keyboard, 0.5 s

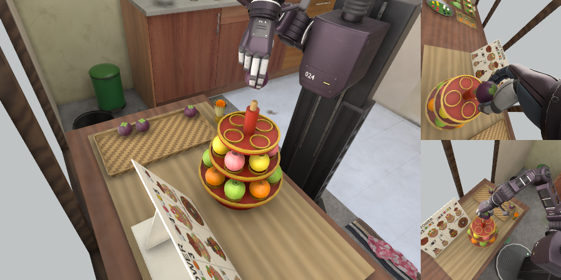R 120 279 519, 2 100 9, -24 9 -97, 44, tips 12 9 105, 20 65 105, 5 65 105, -9 35 48, -18 34 44. Base. Camera 659, 4 67 74, 100 -6 0

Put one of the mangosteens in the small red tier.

> d23 f73 s53 q4 x15
